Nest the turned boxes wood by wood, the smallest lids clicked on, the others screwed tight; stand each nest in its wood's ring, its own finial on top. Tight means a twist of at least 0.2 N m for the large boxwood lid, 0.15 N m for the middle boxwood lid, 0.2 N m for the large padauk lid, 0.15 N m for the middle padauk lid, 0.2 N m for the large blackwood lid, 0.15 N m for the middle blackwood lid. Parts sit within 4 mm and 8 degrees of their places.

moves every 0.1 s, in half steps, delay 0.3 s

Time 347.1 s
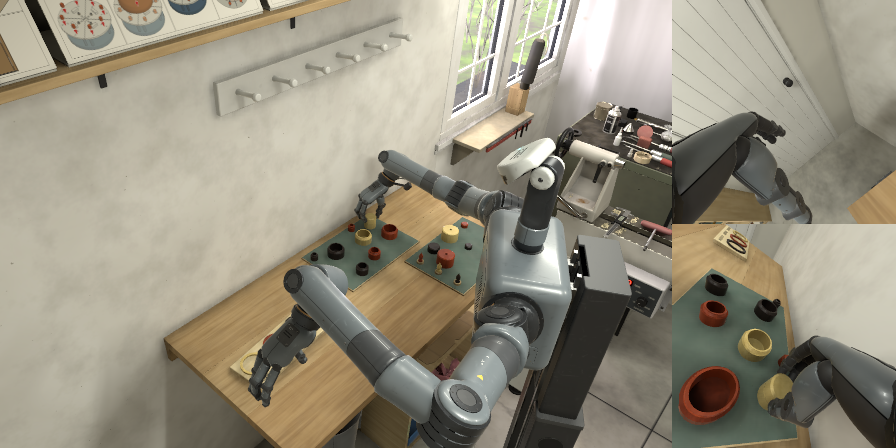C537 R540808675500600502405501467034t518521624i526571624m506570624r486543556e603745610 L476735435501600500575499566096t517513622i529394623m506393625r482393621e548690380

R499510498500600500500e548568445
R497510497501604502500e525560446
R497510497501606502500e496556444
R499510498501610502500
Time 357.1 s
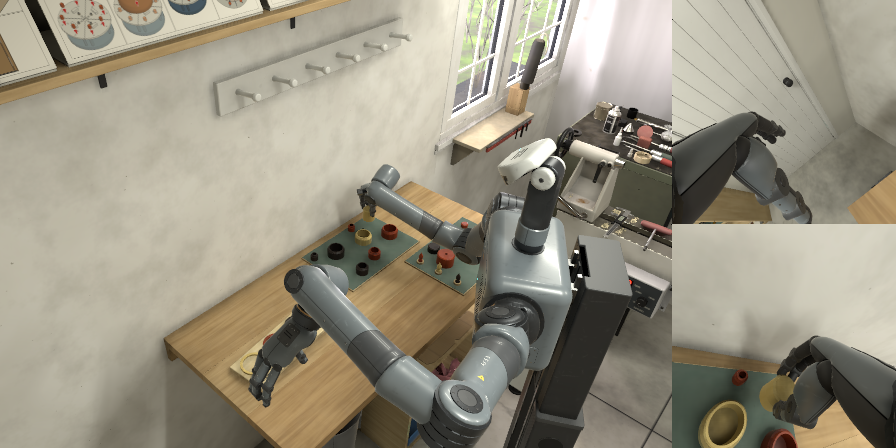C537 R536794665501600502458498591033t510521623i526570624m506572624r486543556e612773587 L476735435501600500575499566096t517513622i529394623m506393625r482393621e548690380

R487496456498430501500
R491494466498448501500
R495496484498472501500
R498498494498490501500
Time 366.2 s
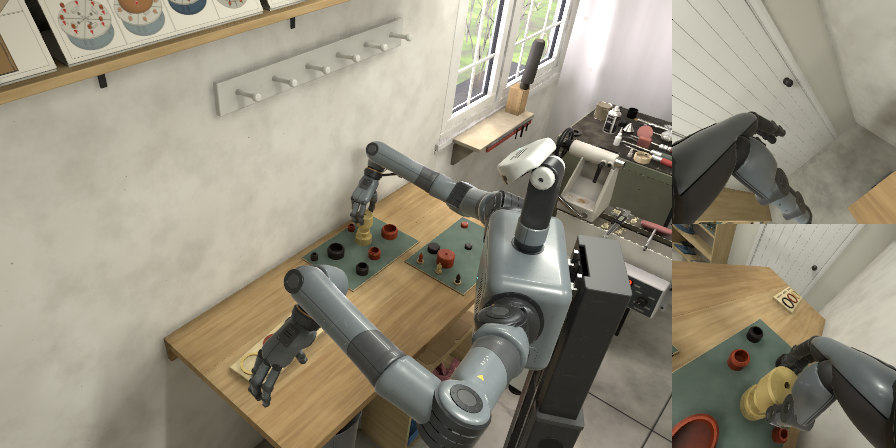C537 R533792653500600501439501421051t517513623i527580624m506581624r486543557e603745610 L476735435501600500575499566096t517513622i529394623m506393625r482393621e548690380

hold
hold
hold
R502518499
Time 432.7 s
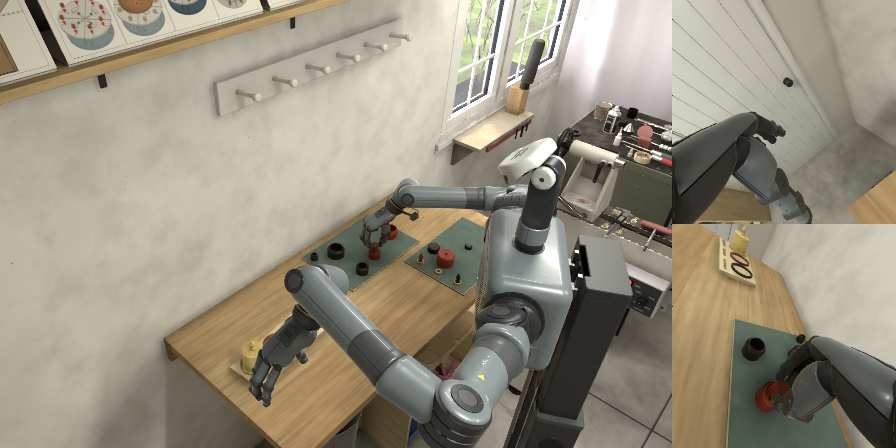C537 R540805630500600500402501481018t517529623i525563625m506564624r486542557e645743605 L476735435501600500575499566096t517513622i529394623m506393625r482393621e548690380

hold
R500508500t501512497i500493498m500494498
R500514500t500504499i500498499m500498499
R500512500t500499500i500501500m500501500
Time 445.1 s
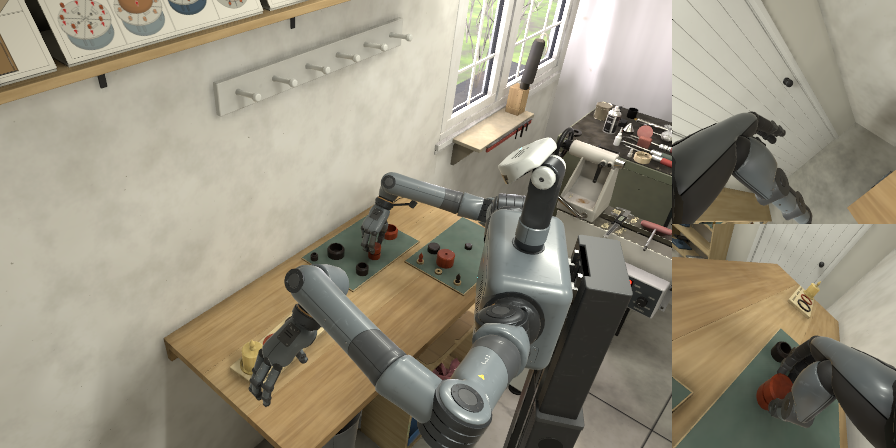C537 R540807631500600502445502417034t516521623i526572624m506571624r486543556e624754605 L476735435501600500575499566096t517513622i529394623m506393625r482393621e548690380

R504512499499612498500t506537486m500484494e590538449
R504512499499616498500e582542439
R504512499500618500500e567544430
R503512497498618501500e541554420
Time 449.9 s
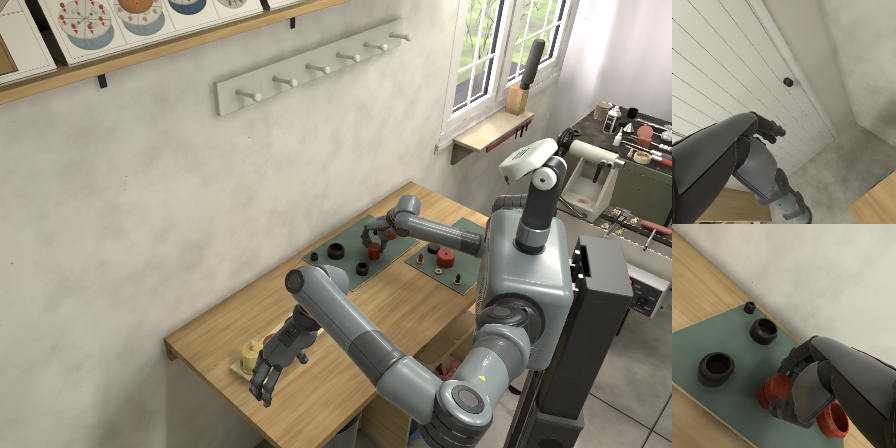C537 R540808631501600500430500571034t516522623i526572624m506571624r486543556e638774577 L476735435501600500575499566096t517513622i529394623m506393625r482393621e548690380

R500494500500518497500
R501494502500456500500e543490521
R504496502500408500500
R504498499500388500500
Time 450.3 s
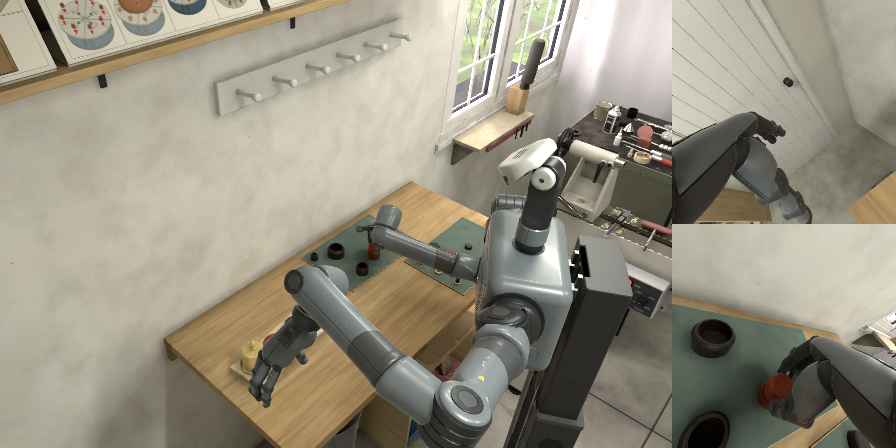C537 R540808631501600501494499600034t516521623i526572624m506571624r486543556e620782567 L476735435501600500575499566096t517513622i529394623m506393625r482393621e548690380

R502496499498382501500
R500498500498382501500
R498498501498384501500
R500498500497384503500
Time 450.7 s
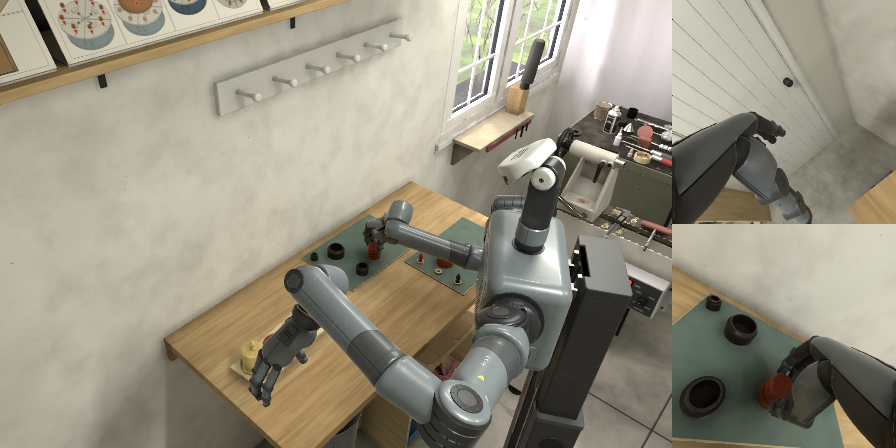C537 R540807631502600501443500582034t517521623i526572624m506571624r486543556e634777574 L476735435501600500575499566096t517513622i529394623m506393625r482393621e548690380

R501496502497384503500
R500496503497384503500e451450566
R498496501497384503500
R497496500498384501500
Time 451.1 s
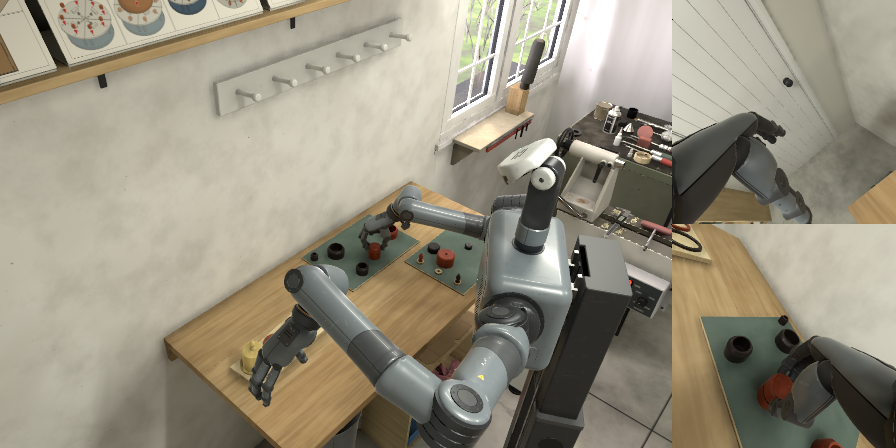C537 R540808631502600501400503496034t517521623i526572624m506571624r486543556e642758597 L476735436501600500575499566096t517513622i529394623m506393625r482393621e548690380

R497496503498392501500
R498504501498432501500
R500510500498484501500
R503510497499544498500
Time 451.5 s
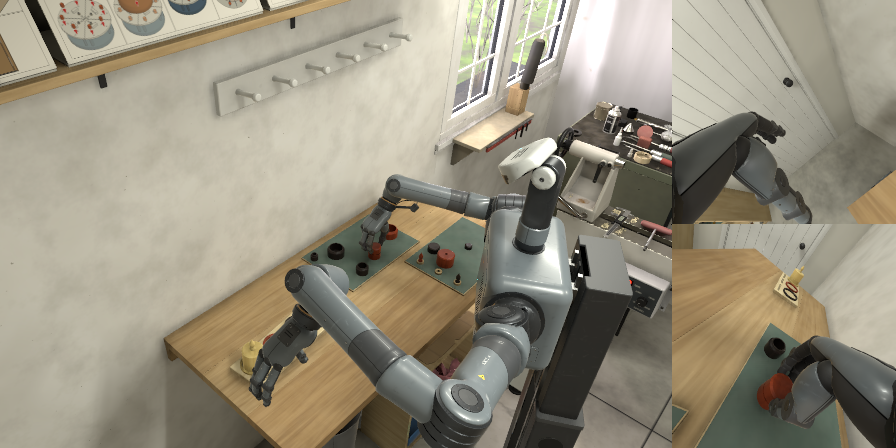C537 R541807631501600502431502428034t517521623i526572624m506571624r486543556e629752605 L476735435501600500575499566096t517513622i529394623m506393625r482393621e548690380

R505510496500592497500
R505510496499612498500
R505512496500616500500e588532446
R503512497500616500500e570542437
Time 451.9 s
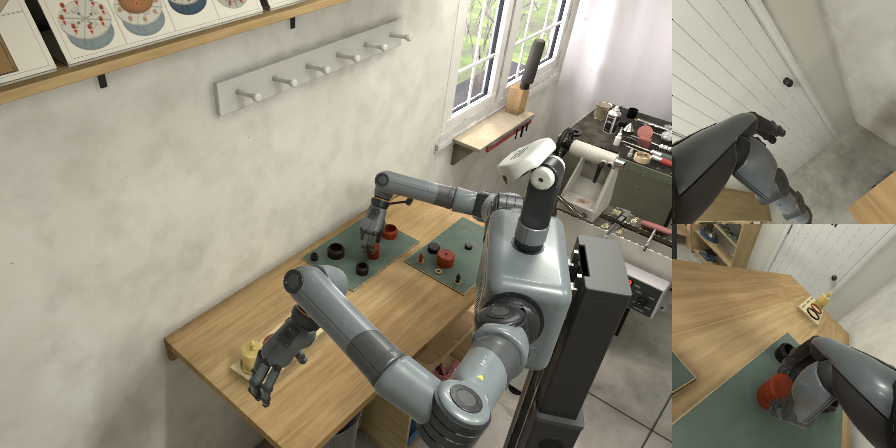C537 R540808632500600502442502419034t516521623i526572624m506571624r486543556e625751606 L476735435501600500575499566096t517513622i529394623m506393625r482393621e548690380

R505510496500614500500e543552429
R503510495500612500500e511570419
R502512496500614500500t507535488i498479494e479580411
R502510499500618500500
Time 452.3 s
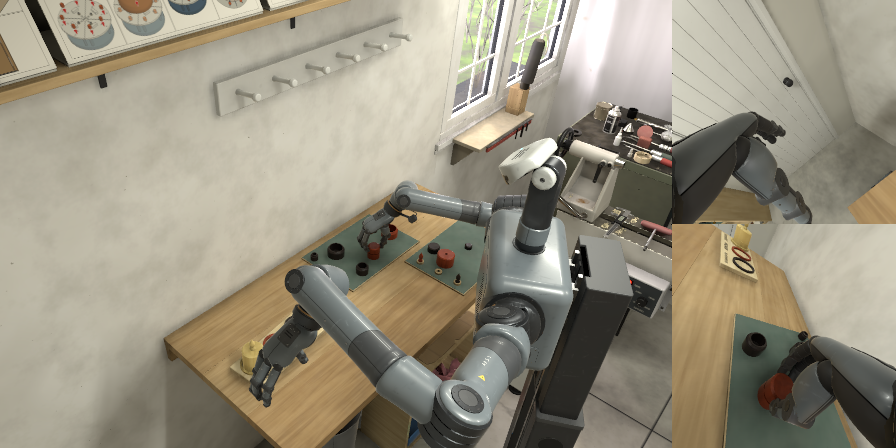C537 R540808631501600501400502490033t516522623i526572624m506571624r486543556e643758596 L476735435501600500575499566096t517513622i529394623m506393625r482393621e548690380

R500510497500618497500
R499510498500618497500
R499510498500612497500
R500502497502574499500
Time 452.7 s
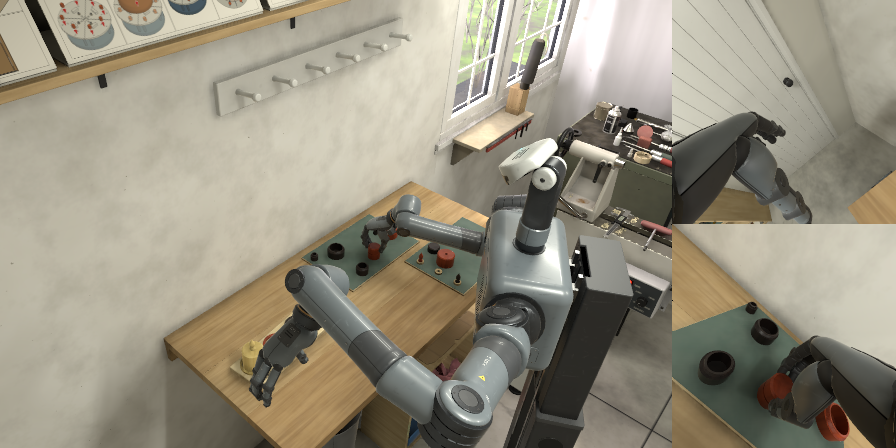C537 R540808631500600501436500577034t518522623i526572624m506571624r486543556e635777575 L476735435501600500575499566096t517513622i529394623m506393625r482393621e548690380

R499494498500522497500
R501494502499462498500e538490518
R501496502500412500500
R504498499500388500500t503536488m500485495
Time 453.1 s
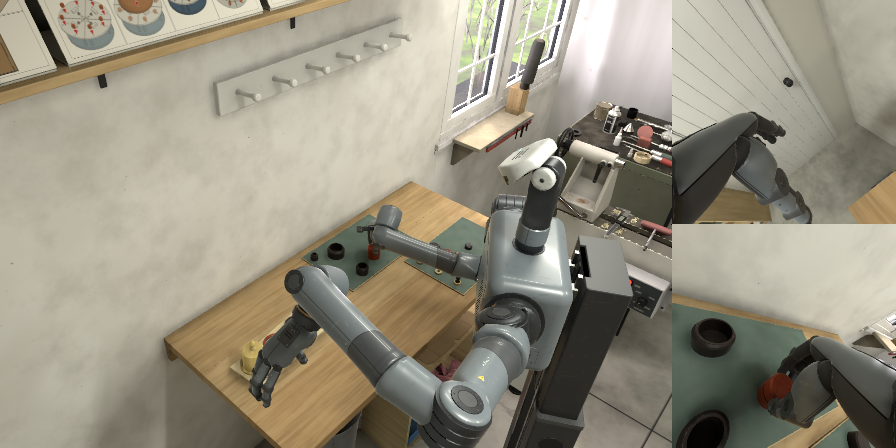C537 R540808631500600501494499600034t518521623i526572624m506571624r486543556e621782568 L476735435501600500575499566096t517513622i529394623m506393625r482393621e548690380

R504496499498384501500
R500496500497382503500
R497498500497382503500
R498498501500384503500
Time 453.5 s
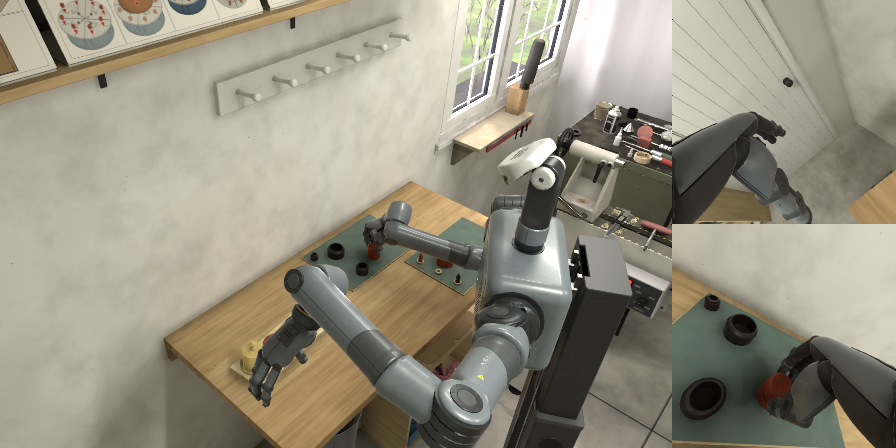C537 R540808631503600501435501576034t518521623i526572624m506571624r486543556e638774578 L476735435501600500575499566096t517513622i529394623m506393625r482393621e548690380

R501496504500386503500
R501496504497384503500e453448569
R498496501496384501500
R497496500496384501500
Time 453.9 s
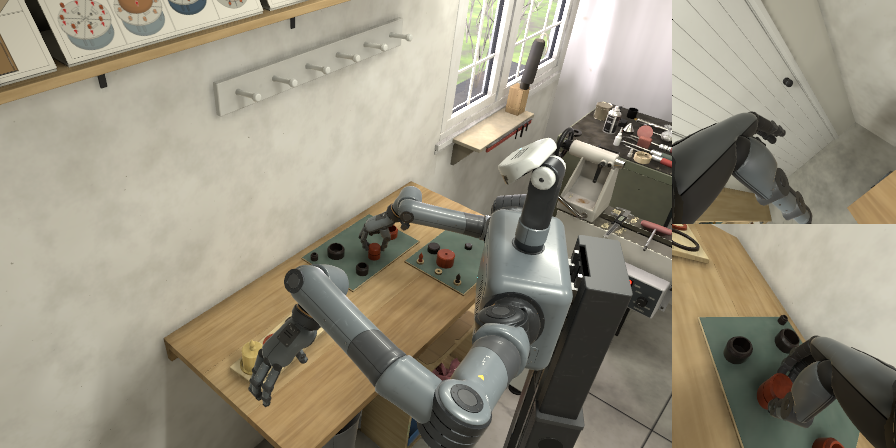C537 R540808631502600502400502498034t518521623i526572624m506571624r486543556e643757597 L476735436501600500575499566096t517513622i529394623m506393625r482393621e548690380

R497494503498390501500
R498494501498428501500
R500496500497472500500t503536488
hold
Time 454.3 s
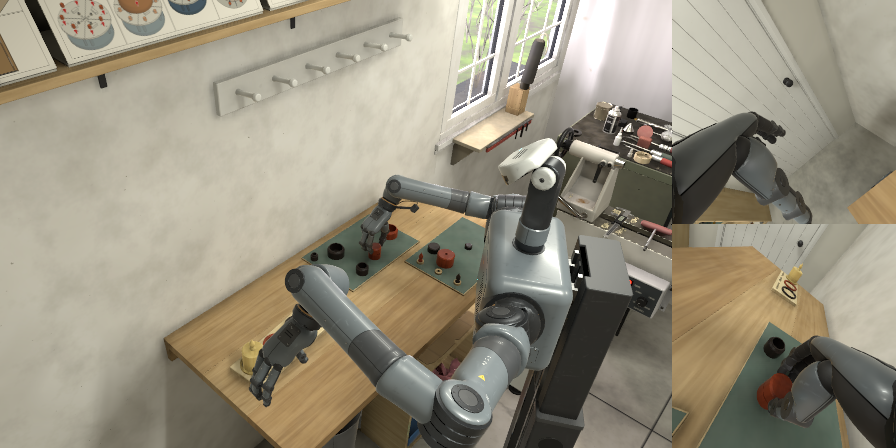C537 R541808631501600502429502430034t518521623i526572624m506571624r486543556e630752605 L476735435501600500575499566096t517513622i529394623m506393625r482393621e548690380

R502498499500500500500
hold
hold
R500508500
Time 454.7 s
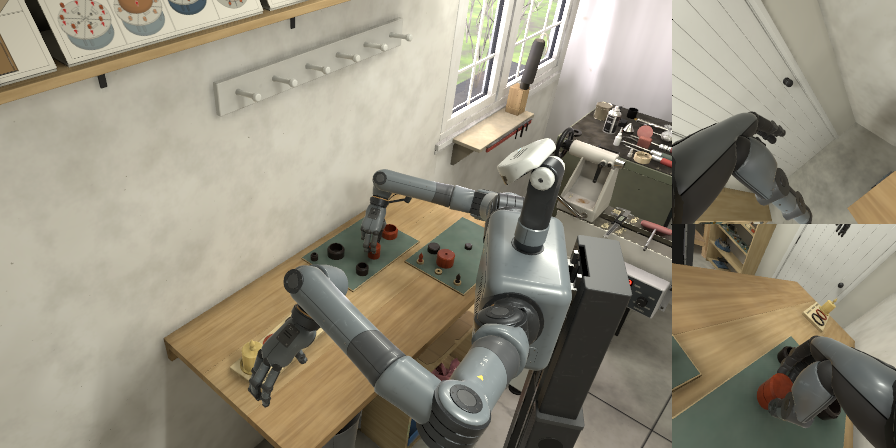C537 R540807632501600501455501411034t517521623i526572624m506571625r486543556e621750608 L476735435501600500575499566096t517513622i529394623m506393625r482393621e548690380

R502514499501508502500
R502510499503548500500
R503510497502592499500
R503510497500614500500
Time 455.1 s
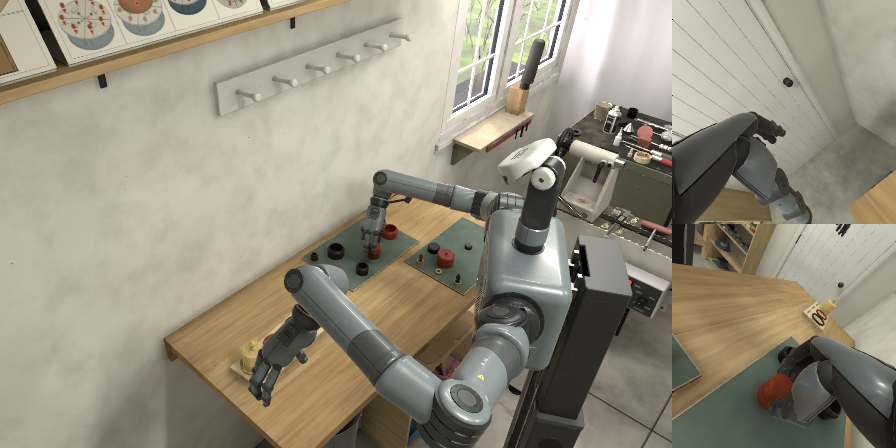C537 R540808632501600501454501411034t516521623i526572624m506571625r486543556e622750608 L476735435501600500575499566096t517513622i529394623m506393625r482393621e548690380

R503510500498618501500e588528446
R503510500498614501500e566540438
R502510499500612500500e541554430
R502510499500612500500e512570420
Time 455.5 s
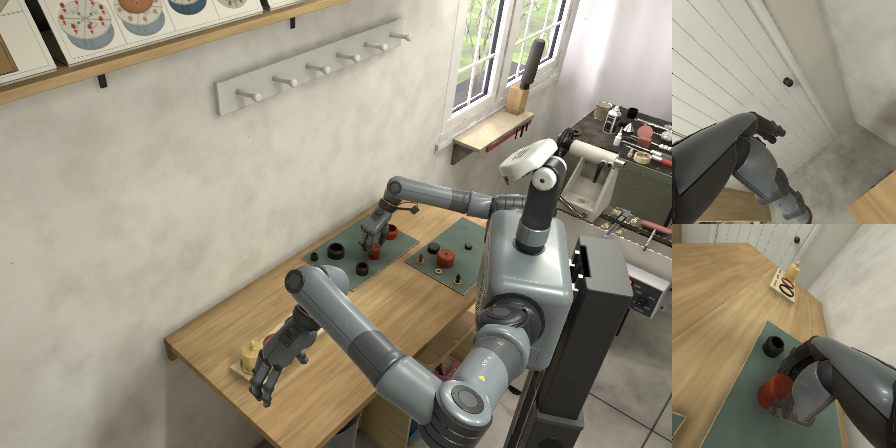C537 R540808631501600502414502450034t515521623i526572624m506571625r486543556e636753603 L476735435501600500575499566096t517513622i529394623m506393625r482393621e548690380

R502510499500612500500e482580411
R502510499500614500500
R502510499502616499500
R502510499502616499500t506536487m500483494
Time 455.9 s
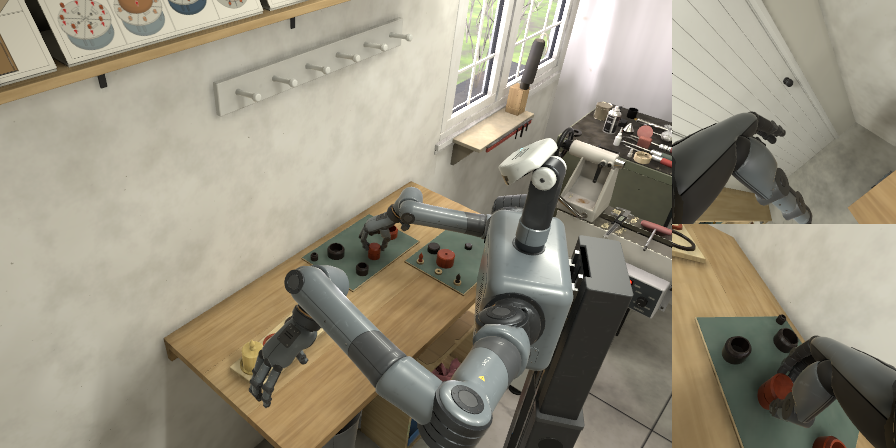C537 R540808631501600501409500541034t515521623i526572624m506571625r486543556e643768584 L476735435501600500575499566096t517513622i529394623m506393625r482393621e548690380

R502508499502614499500
R500502497500578497500e426520475
R500494497
R501492502499468498500
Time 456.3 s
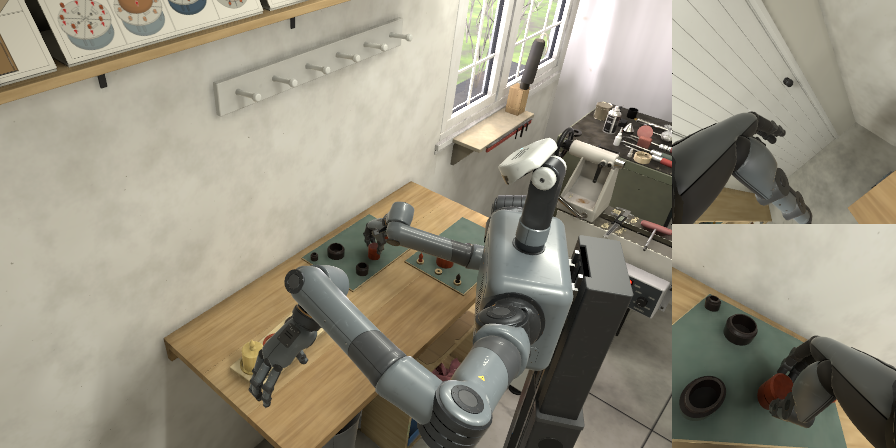C537 R540808631500600501473499596034t516521623i526572624m506571625r486543556e625781569 L476735435501600500575499566096t517513622i529394623m506393625r482393621e548690380

R503494503500414500500
R504496499500388500500
R503498497500384500500e593444563
R500498500498384501500
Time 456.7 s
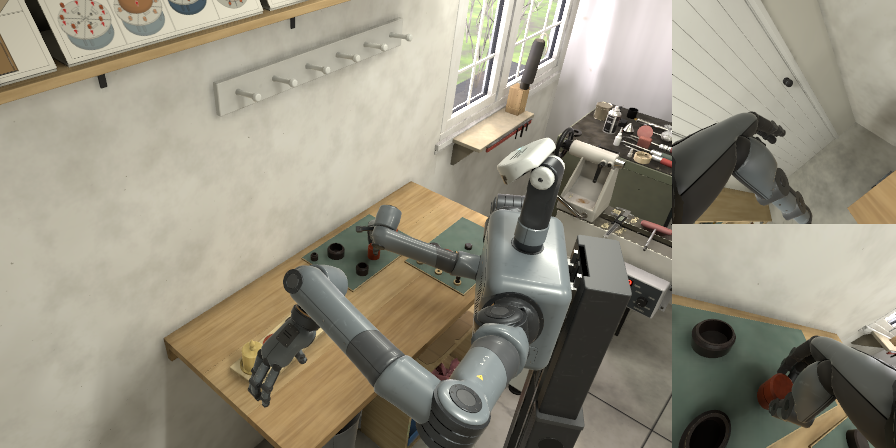C537 R540808631501600501485499599034t516521623i526572624m506571625r486543556e624781570 L476735435501600500575499566096t517513622i529394623m506393625r482393621e548690380

R498498501498382501500
R498498501498382501500e521416586
R500498503497384503500
R500494503497386503500e455448568
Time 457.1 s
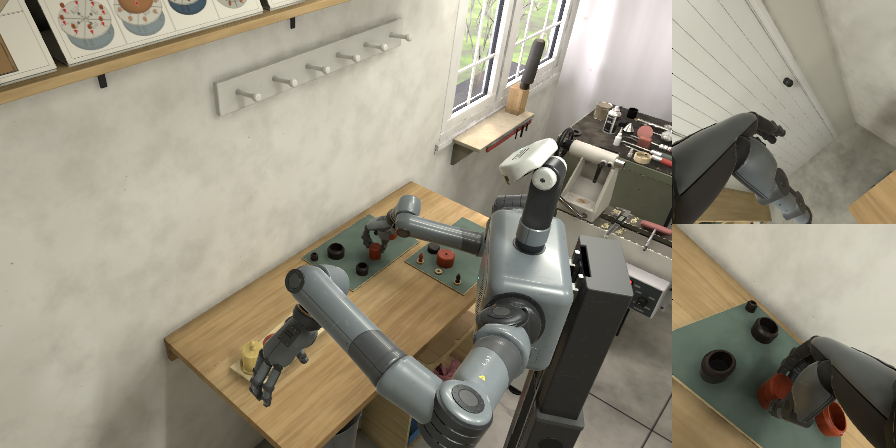C537 R541808630502600501410502543034t516521623i526572624m506571625r486543556e645765588 L476735435501600500575499566096t517513622i529394623m506393625r482393621e548690380

R498494501498384501500
R497496500498384501500
R497496503497386500500
R498502501497422500500
